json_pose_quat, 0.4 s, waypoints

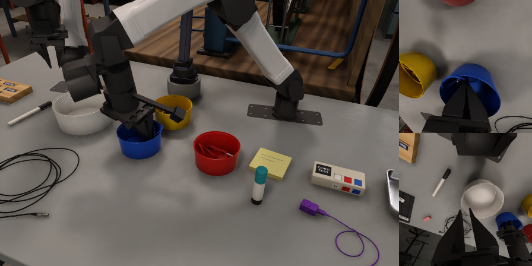R 204 -268 148, 12 2 -99, -54 84 -5, 17. L 284 -11 22, -24 0 -97, 90 -38 -22, 0. Camera 828 221 456, -80 -16 -58, -21 98 2
{"right": {"position": [0.204, -0.268, 0.148], "rotation": [0.061, -0.281, 0.958, -0.010], "gripper": 0.017}, "left": {"position": [0.284, -0.011, 0.022], "rotation": [0.069, -0.825, -0.551, 0.100], "gripper": 0.000}}

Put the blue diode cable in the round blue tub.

{"left": {"position": [0.290, -0.016, 0.018], "rotation": [0.013, -0.857, -0.510, 0.074]}}
